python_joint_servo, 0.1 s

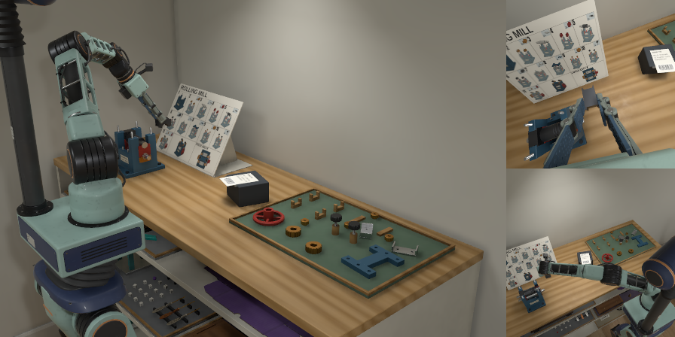R joints -76 49 -33 65 -6 55 64, 511 510 244, 55 -6 -83, -10 -100 1, 28. Torso joints 419. Base. Camera -522 -1292 830, 59 72 -36, 77 -63 -1
arm.servo_j([-1.319, 0.853, -0.581, 1.131, -0.105, 0.954, 1.120])
arm.gripper.move(0.028)
torso.move(0.419)
base.move(0.000, 0.000, 0.000)

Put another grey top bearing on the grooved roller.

arm.servo_j([-1.328, 0.939, -0.550, 0.935, -0.102, 1.049, 1.121])
arm.gripper.move(0.018)
